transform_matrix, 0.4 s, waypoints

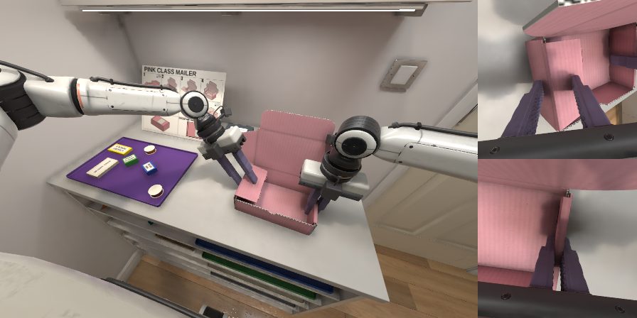R 437 -106 26, 0 0 -100, -7 -100 0, 9. L 458 97 67, -4 -55 -84, -5 -84 55, 44. Base. Head 17 43. Camera 149 25 451, 70 22 -68, 30 -95 0
right matrix: 0.997 -0.072 0.002 0.437 -0.072 -0.997 0.001 -0.106 0.002 -0.002 -1.000 0.026; gripper: 0.009
left matrix: 0.998 -0.054 -0.037 0.458 -0.065 -0.836 -0.545 0.097 -0.001 0.546 -0.837 0.067; gripper: 0.044
base: 0.000 0.000 0.000
head: 0.302 0.750

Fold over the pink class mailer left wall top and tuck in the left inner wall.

right matrix: 0.997 -0.071 0.002 0.437 -0.071 -0.997 0.001 -0.106 0.002 -0.002 -1.000 0.027; gripper: 0.000
left matrix: 0.998 -0.062 -0.020 0.456 -0.065 -0.955 -0.289 0.089 -0.001 0.290 -0.957 0.058
head: 0.300 0.750
